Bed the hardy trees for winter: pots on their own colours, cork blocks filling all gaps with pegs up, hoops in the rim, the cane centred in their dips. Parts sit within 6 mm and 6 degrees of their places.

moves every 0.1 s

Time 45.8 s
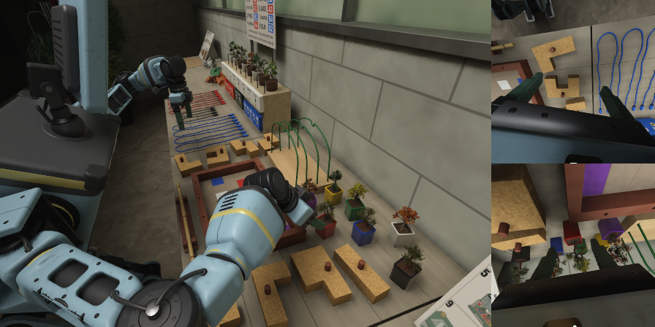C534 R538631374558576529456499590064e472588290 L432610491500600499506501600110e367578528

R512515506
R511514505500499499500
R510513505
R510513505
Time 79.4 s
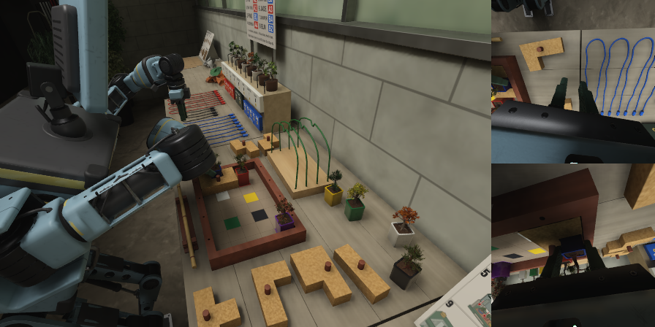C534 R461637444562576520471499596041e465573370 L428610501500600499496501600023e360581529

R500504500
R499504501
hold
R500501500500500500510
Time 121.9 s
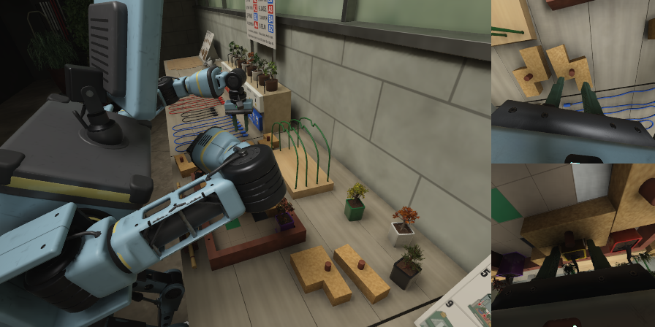C534 R492639418551585517470499596051e500573345 L487628500500600499401500512034e411583514

R493489498 L500511501
R487481496 L501519501
R483474494500500500512 L502524501501499501500
R485463494 L501524500
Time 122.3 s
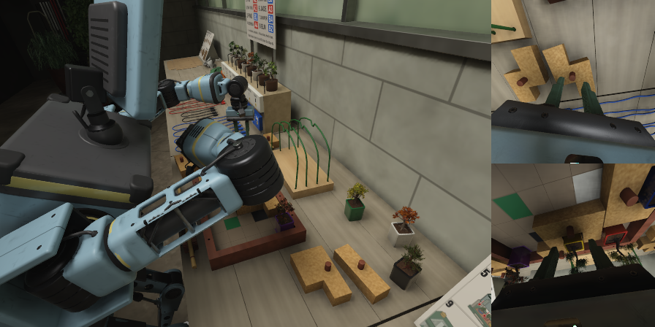C534 R486630417551584517470499595063e499568344 L487636500499600500401499511034e411586514

R491455494 L501520500
R502453491 L500515500
R515457485 L500512500500500499466e498501501
R528469477500500499500
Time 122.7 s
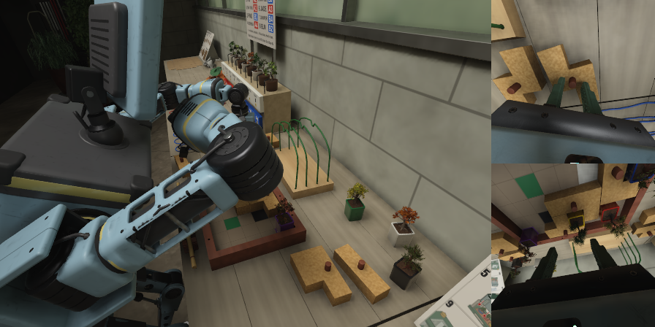C534 R489610411551584517470499595063e498559337 L487643500500600500401500511024e411588514

R536483469500499498500e509495454
R540493466501499498500
R541499465 L500501500
R541501465500500498500
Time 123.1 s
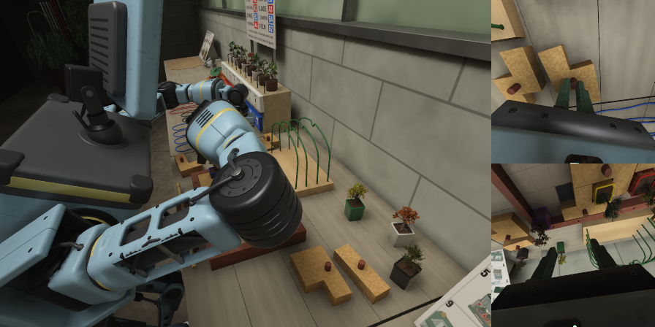C534 R503608398553583518469499595063e501560316 L487643500500600500401500511013e411587514

R540500466500499498500 L500500500
R540500466501499498500
R541500465501499498500e496511454
R540500465
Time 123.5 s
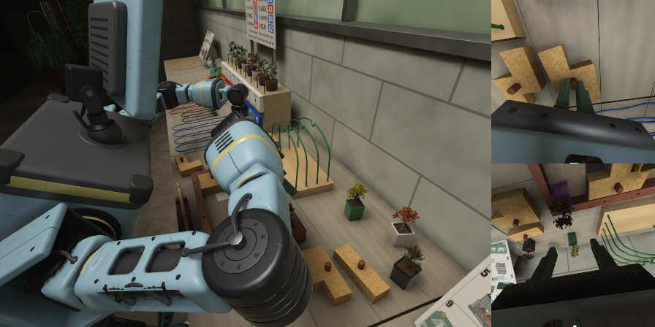C534 R521608382555581520467499595063e501565295 L487643500500600500401500511013e411587514

R540499465501500498500
R540501465501499498500
R541502466500499498500
R540507466500499498500
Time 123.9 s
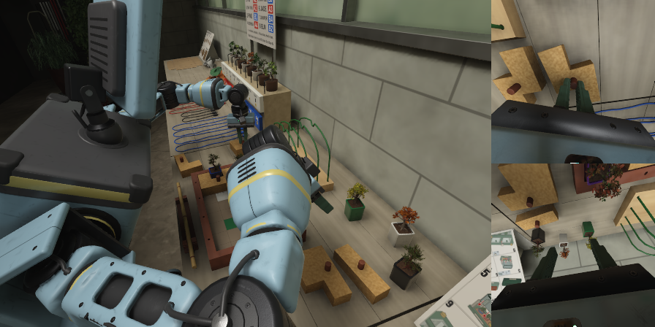C534 R540608365557580521466499594063e497571279 L487643500500600500401500511013e411587514

R539511467501500498500e490514474
R538517467501500498500e490515476
R536521469501499498500e491515480
R535525470501499498500
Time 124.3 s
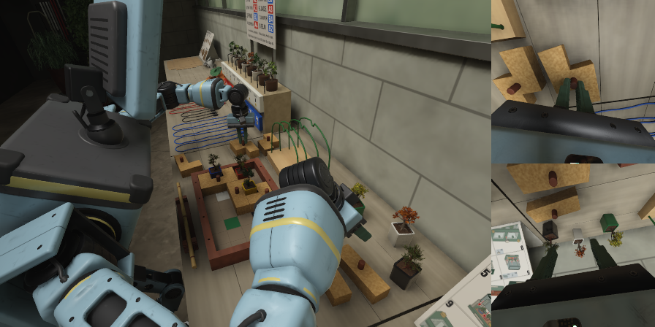C534 R554615352558578523465499594063e493578269 L487643500500600500401500511013e411587514

R534527471
R532525472501499498500
R528522475
R520516482
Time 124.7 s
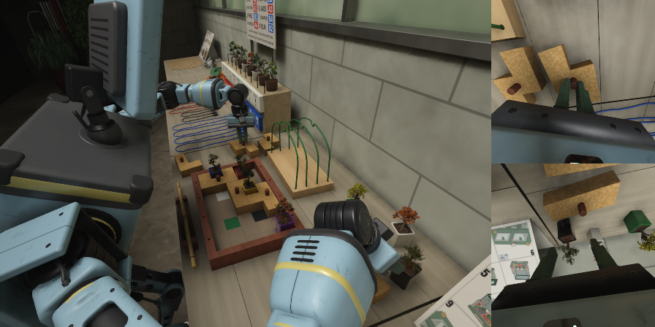C534 R568626339560576524464499593063e490585264 L487643500500600500401500511013e411587514

R513510489
R506505495500500499500
hold
hold
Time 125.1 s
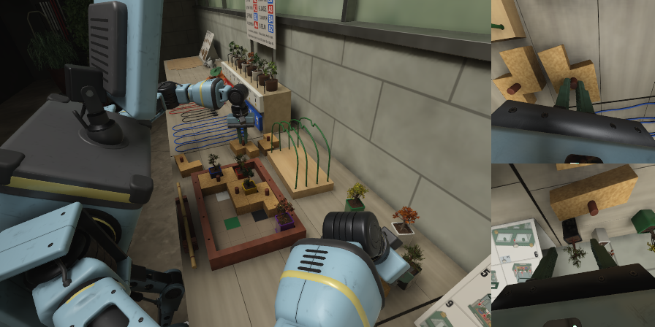C534 R571628336560576524464499593063e490586264 L487643500500600500401500511013e411587514

hold
L500494500
L500487499
L500479493500503500500
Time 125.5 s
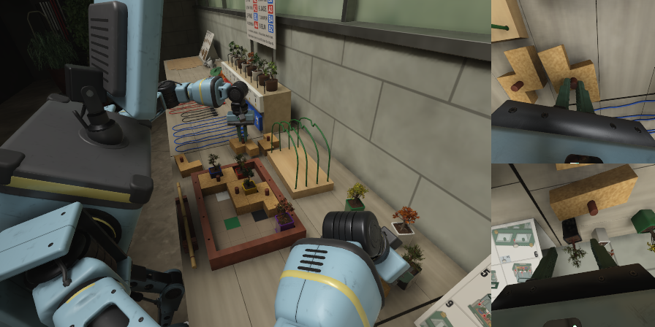C534 R571628336560576524464499593063e490586264 L487639500500600500401500511013e411587514

L502474485500507500500
L504468475500511500500
L505465467500513500500
L505463464500514500500
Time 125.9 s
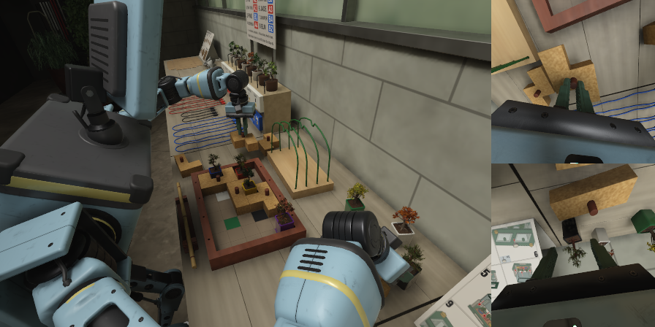C534 R571628336560576524464499593063e490586264 L489625488500600500404500528013e414582512

L505462464500515501500
L505462464500515500500e520481488
L506464463500515500500e518479487
L506467460500517500500
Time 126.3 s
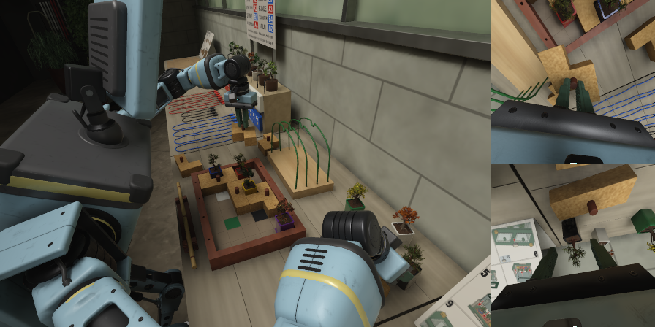C534 R571628337560576524464499593063e490586264 L491609472500600501413500549013e422574507

L506472457500518500500
L507480454499519500500
L508486451499520500500
L508493449500521500500e527489476
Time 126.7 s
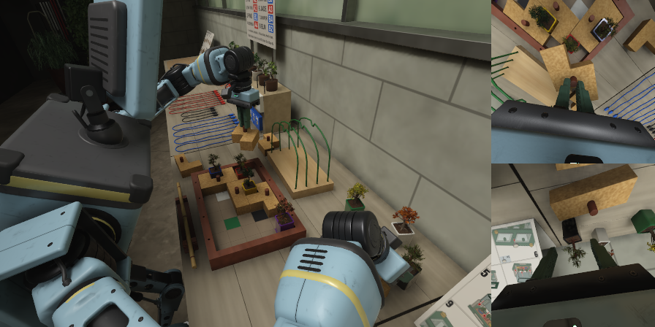C534 R571628336560576524464499593063e490586264 L493601454500600500428500570013e433569499

L508498449500521500500
L508500448500522500500
L508501448500522500500
L508501448500521500500
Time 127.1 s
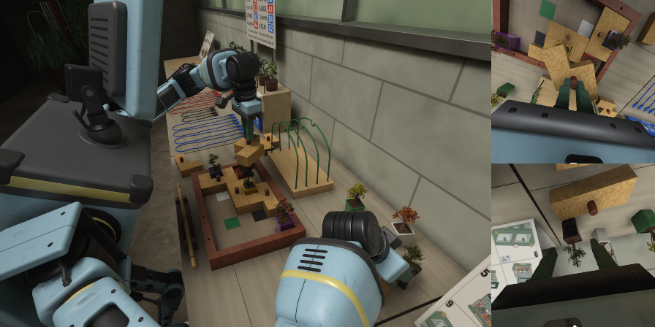C534 R571628336560576524464499593063e490586264 L496601431500600500455499589013e445566486

L507501449500521500500e524496467
L507502449499521500500e523497465
L508503449499521499500e522499463
L508505449500521499500e521501461
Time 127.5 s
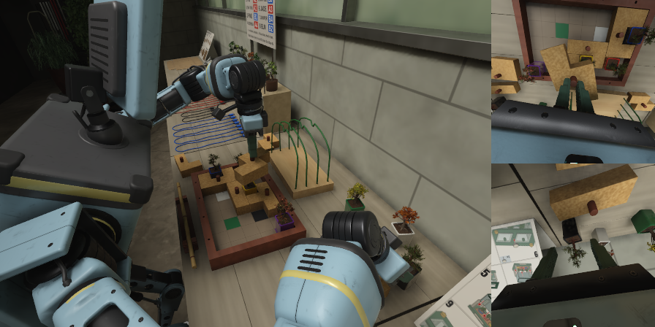C534 R571628336560576524464499593063e490586264 L499602406500600500489500599013e455565471

L508505449500521500500e519502459
L507505452500520500500e516501459
L506505458500518499500e512502464
L505503470500513499500e507500473
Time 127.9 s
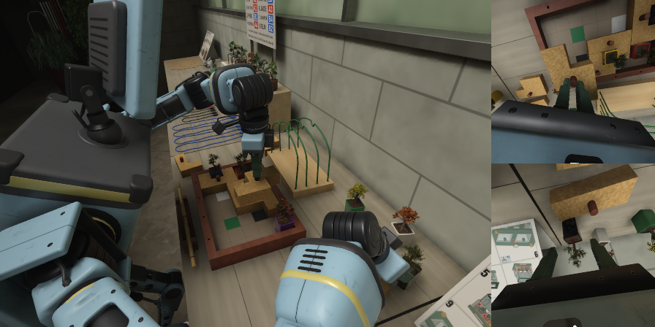C534 R571628336560576524464499593063e490586264 L501605387500600501518499598013e462566453

L503501482499507500500e504501484
L501500492499503500500
hold
hold
hold
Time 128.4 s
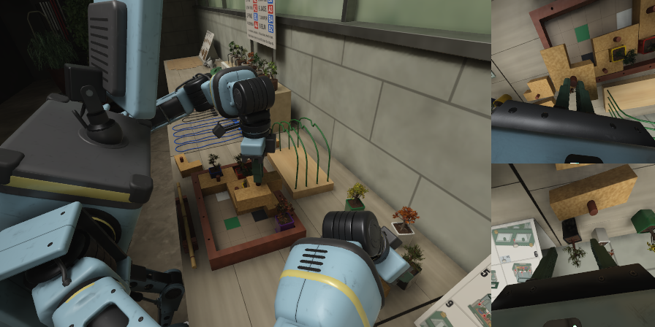C534 R571628337560576524464499593063e490586264 L502605383500600500522500597013e463566449

L501506500500498501500
L502513499500496501500
L501520499
L500526500500498500500
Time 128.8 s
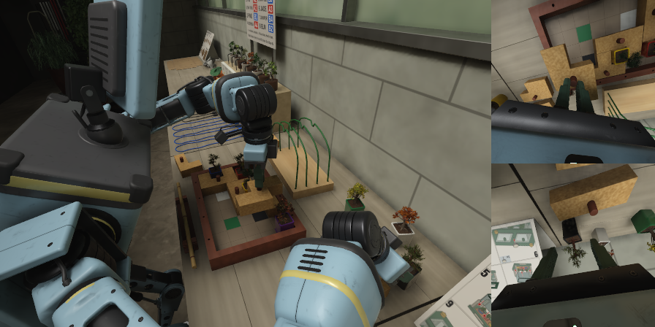C534 R571628336560576524464499593063e490586264 L502609383499600500519500598013e464569449

L500529501
L501530501
L500529500e502513504
L501527499e502512502
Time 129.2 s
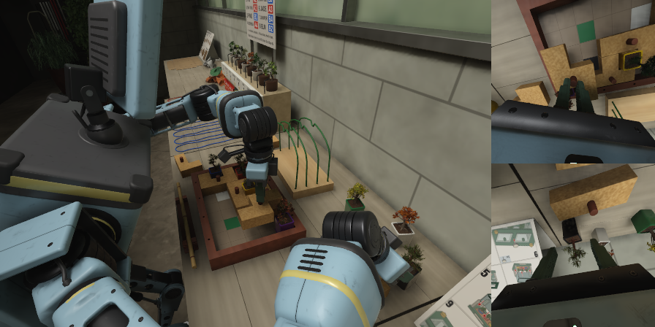C534 R571628336560576524464499593063e490586264 L502623383499600500518500598013e465576451

L504518497e502509498
L507510496e503504492
L509503496
L508500496
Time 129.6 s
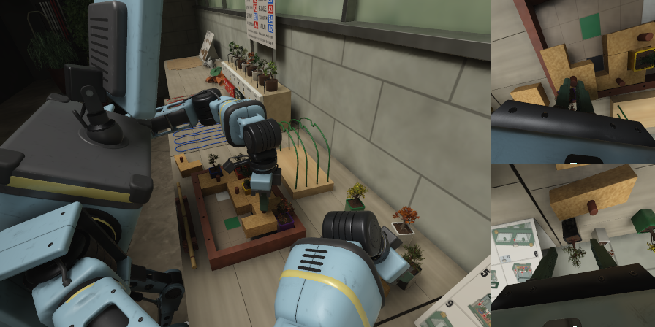C534 R571628336560576524464499593063e490586264 L505628382499600500518500598013e466578449

L505500498
L502500499
hold
hold
hold
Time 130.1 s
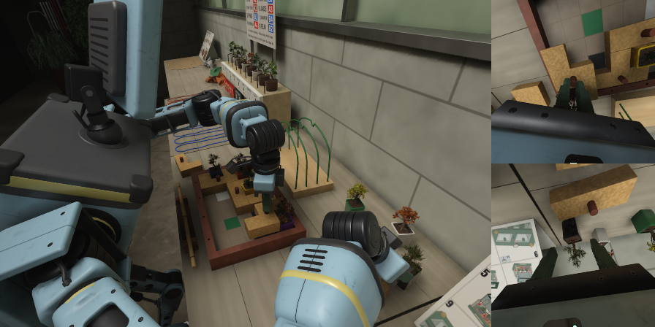C534 R571628336560576524464499593063e490586264 L506628381499600500518500598013e466578448

L500502500
L499504500
L499505500501500500500
L500505500
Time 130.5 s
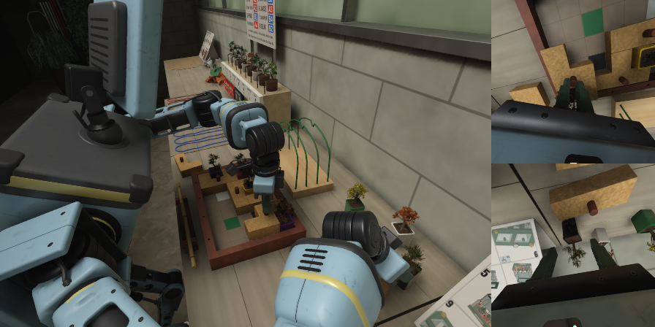C534 R571628337560576524464499593063e490586264 L506630381499600500518500598013e466579448

L500505500
L500505500
L500505500
L500505500
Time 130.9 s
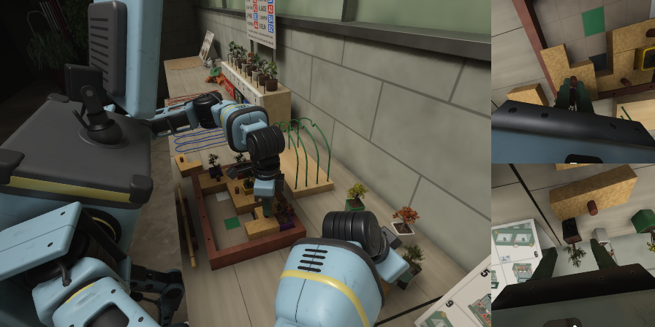C534 R571628336560576524464499593063e490586264 L506632381499600501518500598013e467580447

L500505500
L500505500
L500505500
L500505500
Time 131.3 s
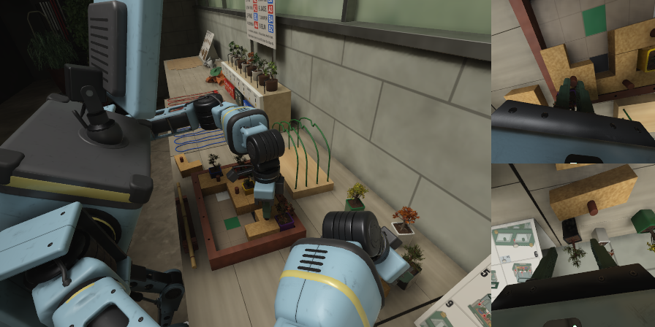C534 R571628336560576524464499593063e490586264 L506634381499600501518500598013e467582448

L500505500
L500505500
L500505500
L500505500
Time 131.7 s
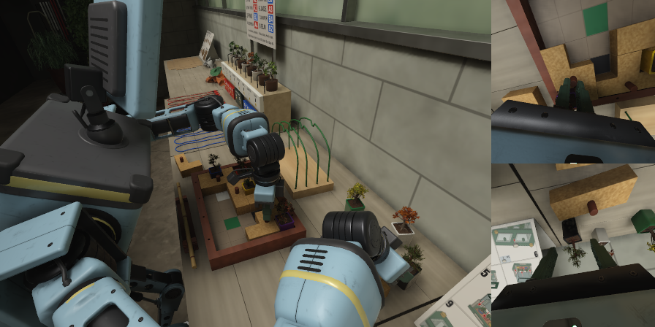C534 R571628336560576524464499593063e490586264 L506637381499600500518500598013e467583448

L500504500
L500503501
L500502501
L500501500500500500510
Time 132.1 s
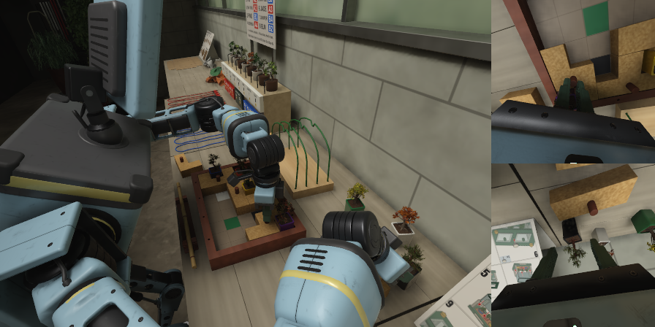C534 R571628336560576524464499593063e490586264 L506638381499600500518500598013e467584448

hold
hold
hold
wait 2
L500493500
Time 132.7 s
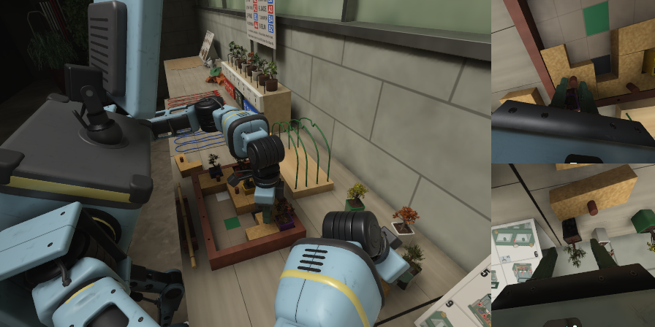C534 R571628336560576524464499593063e490586264 L506638381499600500518500598023e467584448

L500485500
L500473500
L500463501e496478499
L500457505e494474502
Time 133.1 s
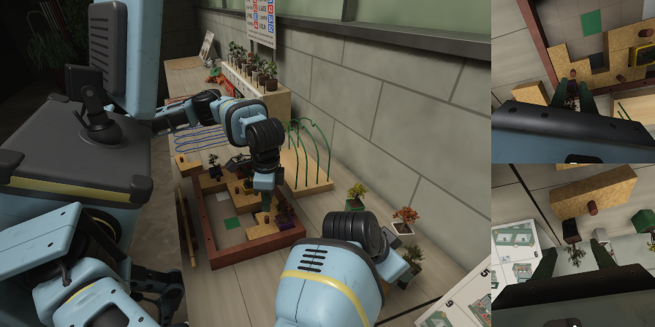C534 R571628336560576524464499593063e490586264 L506625382499600500518500598023e466578447

L500456513500499500511
L501467530500498500500
L502482545500498500500
L503489554500498500500
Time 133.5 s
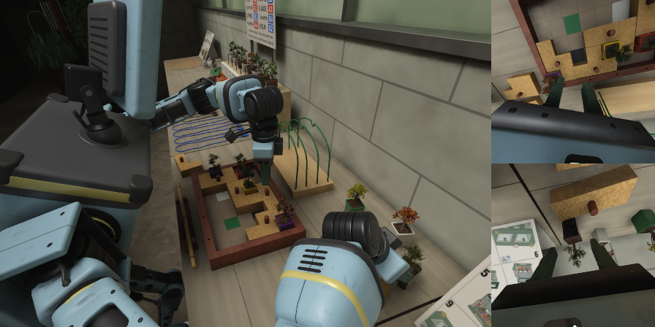C534 R571628336560576524464499593063e490586264 L507613396500600500515500599034e463571456

L502490554500497500500e485495538
L502491553500497500500
L502492553500497500500
L503495554501497501500
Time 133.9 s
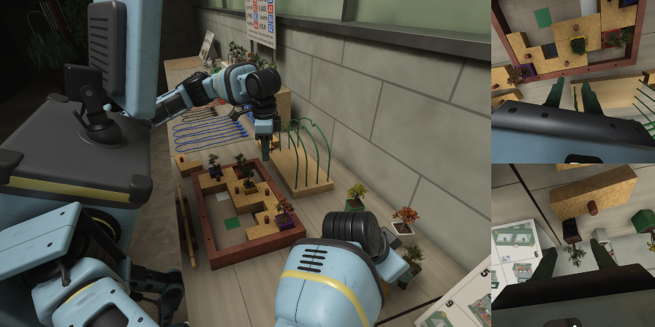C534 R571628336560576524464499593063e490586264 L509609420500600500511500599034e457571472

L503497554501497500500
L502498554500497500500e482503528
L502499554500497500500e482501525
L503500554501497500500e482501522
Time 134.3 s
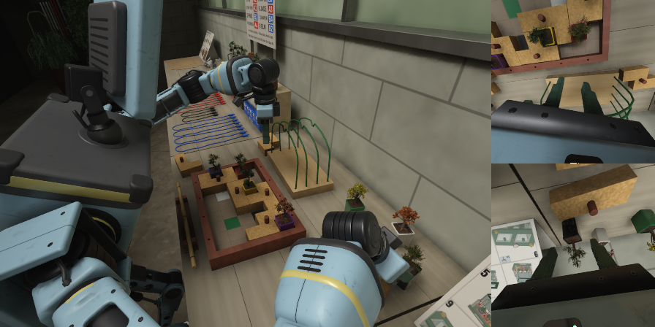C534 R571628336560576524464499593063e490586264 L510608443500600500506500600034e449572484

L503500555501497500500e485503519
L503500555500497500500e484503518
L502501554500497500500
L502501554
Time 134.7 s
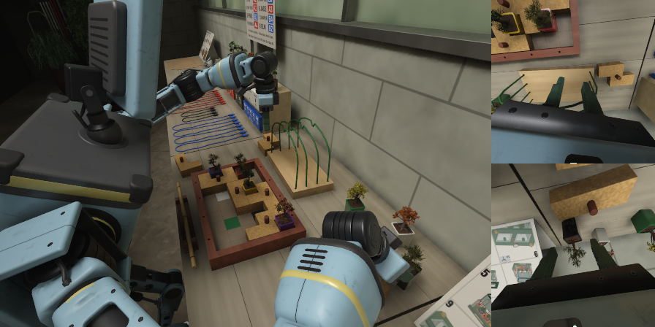C534 R571628337560576524464499593063e490586264 L512608467499600500502500600034e443573492

L503501554500497500500
L503505554
L502512551501497500500
L502522548501497499500e493508508
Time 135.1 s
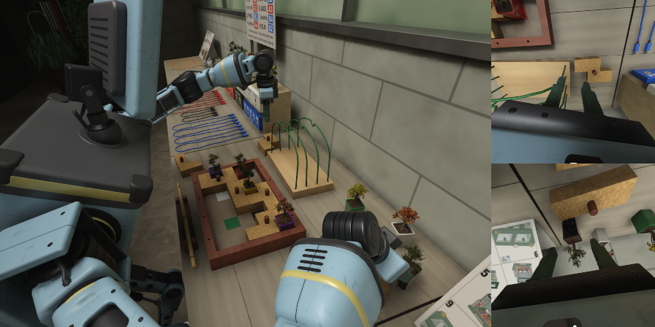C534 R571628336560576524464499593063e490586264 L513611487499600500499500600034e439576496

L503531543501498499500e494511507
L502535536501498500500
L502536528
L502527519500499500500
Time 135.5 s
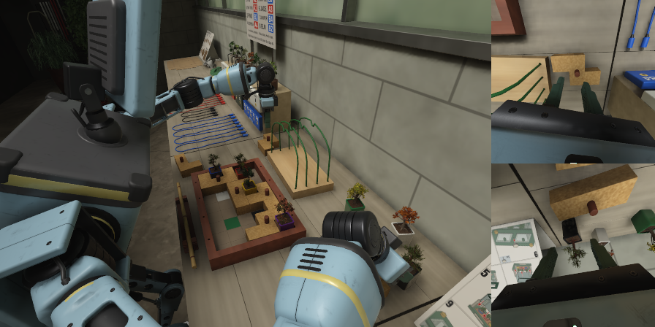C534 R571629337560576524464499593063e490585264 L515627504499600500496500600034e439582498

L501516511500499499500
L500507505
hold
hold
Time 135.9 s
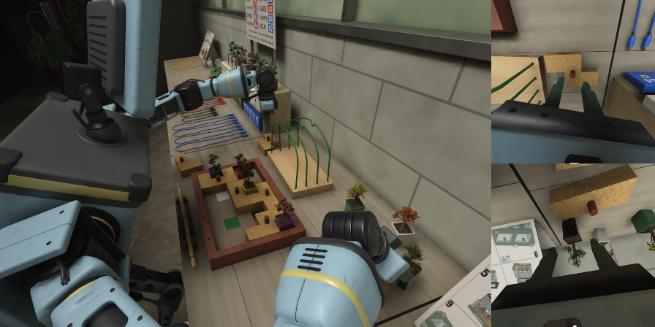C534 R571628336560576524464499593063e490585264 L515630506500600500495500600034e438584499

L500505500
L501511500
L501519500
L501523499
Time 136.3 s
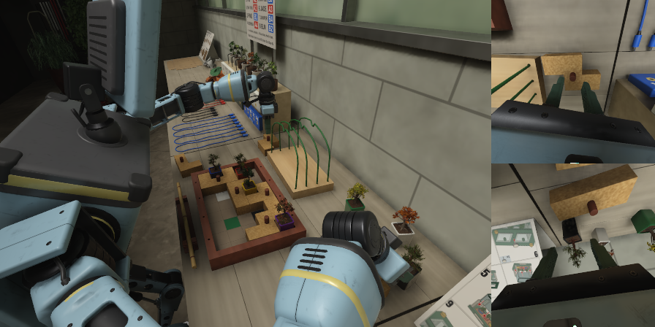C534 R571628336560576524464499593063e490585264 L515636506500600500495500600034e438586499

L501523499
L501519500501499500500
L500515500
L500511500500500500500
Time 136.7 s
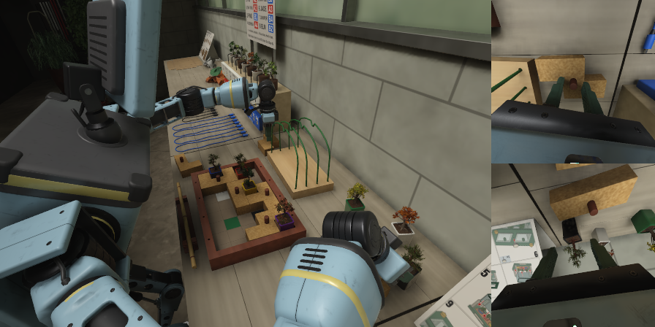C534 R571628336560576524464499593063e490585264 L515643506500600501494499600034e438591499

L500506500
hold
L500500500
L500500500500500500466
hold
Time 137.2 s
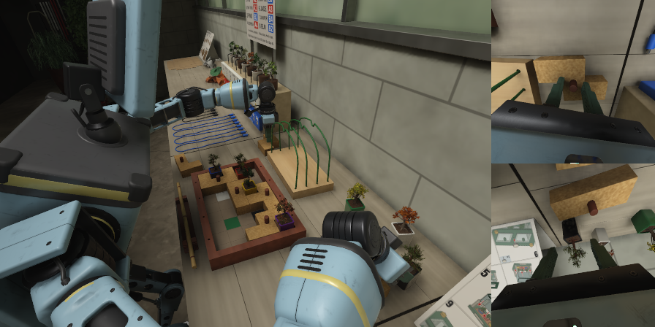C534 R571628336560576524464499593063e490585264 L515644506500600501495499600027e438591499

hold
hold
hold
hold
L500494500e501493500
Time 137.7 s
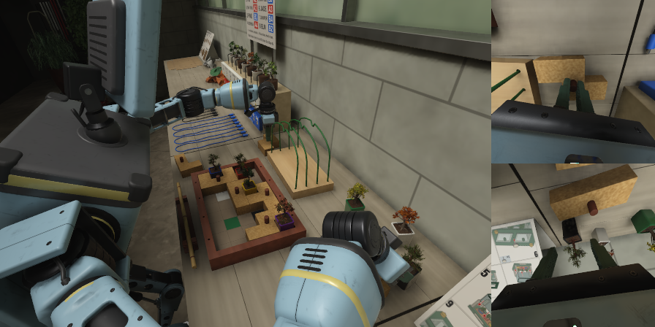C534 R571628336560576524464499593063e490585264 L515644506500600501495499600013e438591499

L500486500
L500476500
L500467500
L500457500
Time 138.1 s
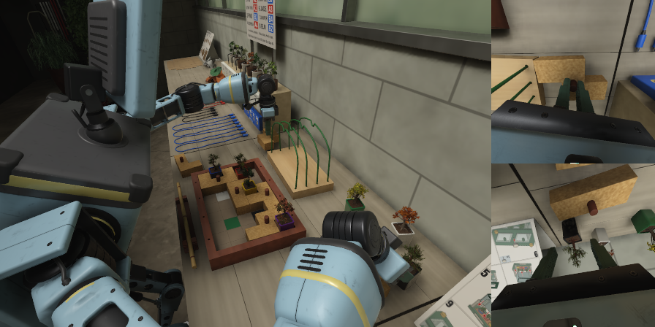C534 R571628336560576524464499593063e490586264 L515635506500600501495499600013e438586499

L500451499
L500448499
L500447499
L499447498e508470484
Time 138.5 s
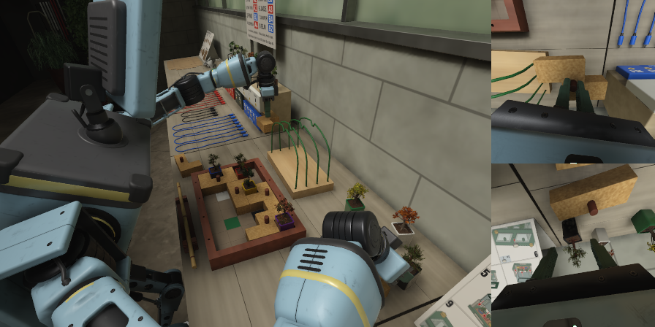C534 R571628336560576524464499593063e490586264 L515613506500600501494499600013e441576495

L498449494
L496454482
L494463468
L492479457e490485503
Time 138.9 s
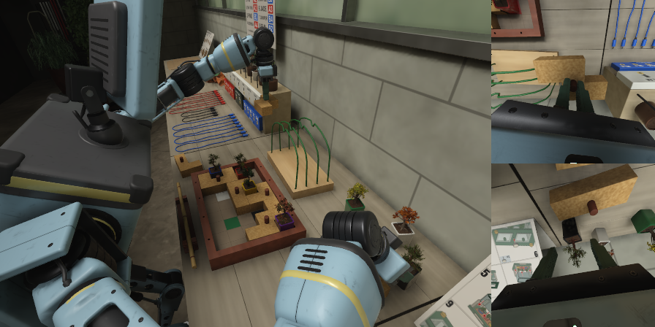C534 R571628336560576524464499593063e490586264 L514593498500600501494499600013e442566490

L490491451e487489507
L489498448499501500500e490488505
L490500447e494489501
L490501447499500501500
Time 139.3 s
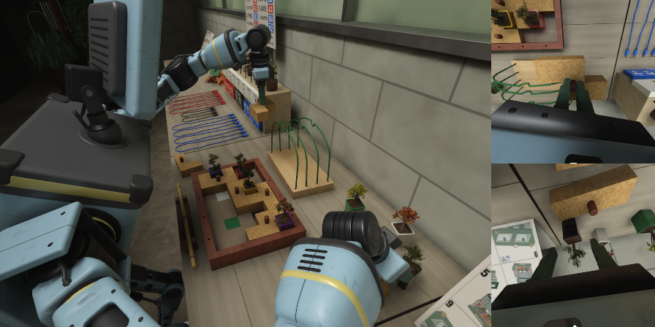C534 R571628336560576524464499593063e490586264 L509591477500600502495498600013e437561492

L490500447
L490500447
L490500447
L490500446e508492487
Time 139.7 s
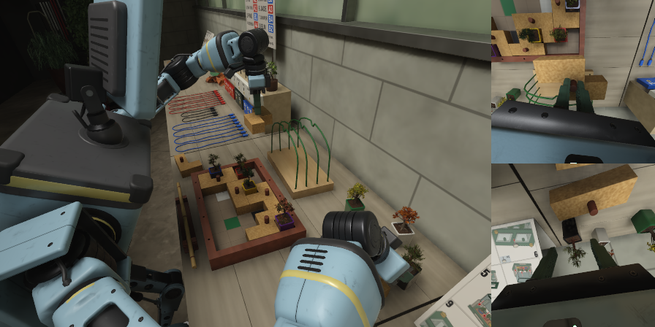C534 R571628337560576524464499593063e490586264 L504590454500600502495498600013e439559489

L490501447e509491485
L490500447e511493483
L490500447499501500500e513493480
L490500447e513491477
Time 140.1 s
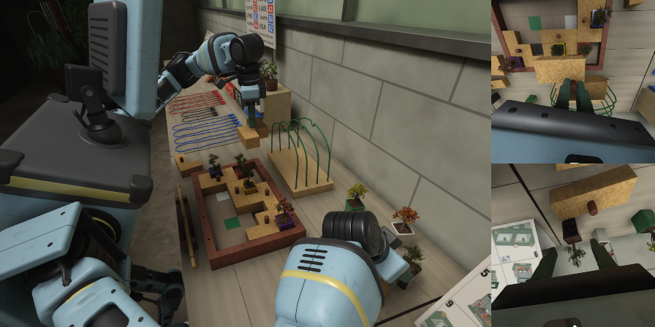C534 R571628336560576524464499593063e490586264 L499591431500600501496499600013e444556481

L490499448
L490499448
L490500448
L490500447e512491467
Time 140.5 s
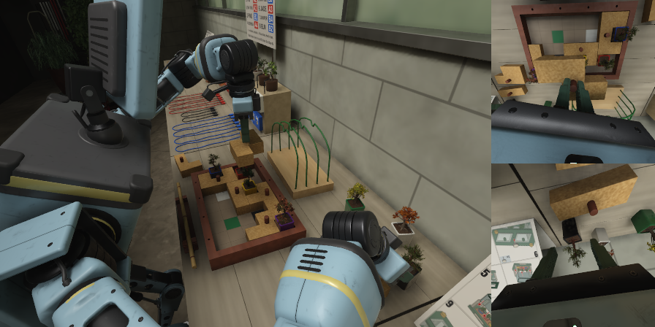C534 R571628336560576524464499593063e490586264 L494591408500600501496499600013e450552469

L490501448e511491465
L490508450e514500467
L491518454
L494533467
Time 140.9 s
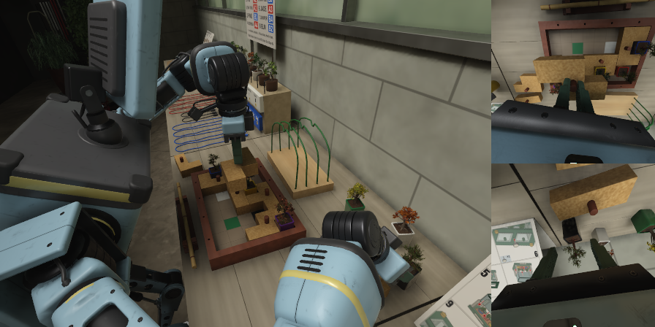C534 R571628336561576524464499593063e490586264 L490593389500600501496499600013e455552455

L497545481
L499551492
L500552498e509522504
L500549500e508521503
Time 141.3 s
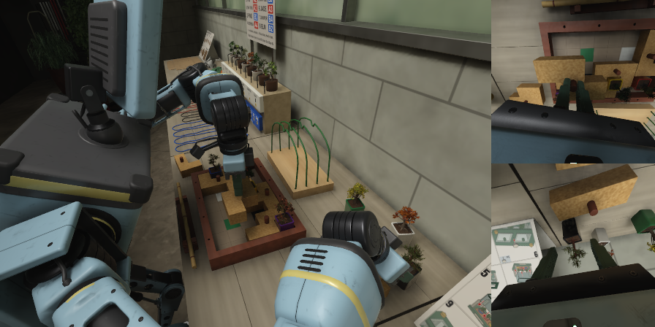C534 R571628337560576524464499593063e490586264 L488616381500600501496499600013e460561453

L500543501e507520503
L500532501e505515502
L501520501
L500509500
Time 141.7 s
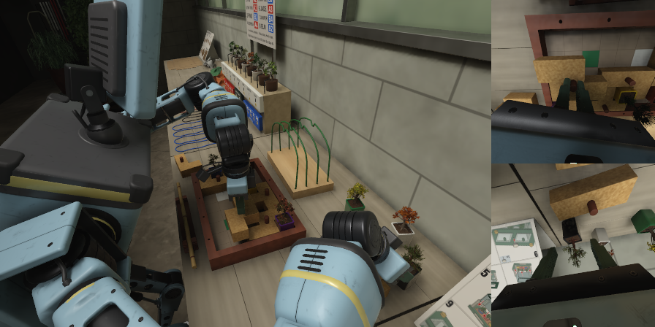C534 R571628336560576524464499593063e490586264 L488630381500600500496500600013e462567454

hold
hold
hold
L500501500
L499503501501500501500
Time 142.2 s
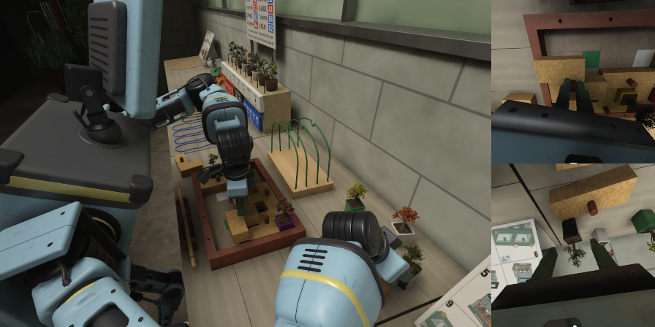C534 R571628336560576524464499593063e490586264 L488631381500600500496500600013e463568454

L498504502
L499505501
L500505500
L500505500
